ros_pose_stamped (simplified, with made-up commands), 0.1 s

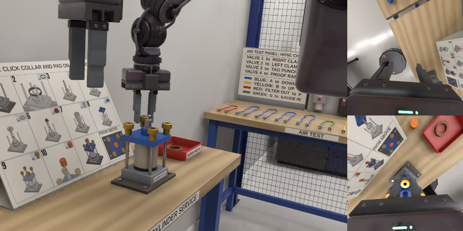R 515 -97 146, 0 0 -100, -63 -77 0, 23. L 378 277 292, 0 0 -100, 88 -48 0, 62. Base. Camera 27 678 358, 45 -87 -21, -88 -48 8
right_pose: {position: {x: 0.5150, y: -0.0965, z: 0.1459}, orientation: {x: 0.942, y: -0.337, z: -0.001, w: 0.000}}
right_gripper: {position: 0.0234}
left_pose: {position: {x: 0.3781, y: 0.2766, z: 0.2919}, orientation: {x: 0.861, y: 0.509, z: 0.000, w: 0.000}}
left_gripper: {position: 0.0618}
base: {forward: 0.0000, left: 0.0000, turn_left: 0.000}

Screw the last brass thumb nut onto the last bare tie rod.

right_pose: {position: {x: 0.5151, y: -0.0962, z: 0.1441}, orientation: {x: 0.882, y: -0.471, z: 0.000, w: -0.001}}
right_gripper: {position: 0.0004}
left_pose: {position: {x: 0.3780, y: 0.2766, z: 0.2919}, orientation: {x: 0.861, y: 0.509, z: 0.000, w: 0.000}}
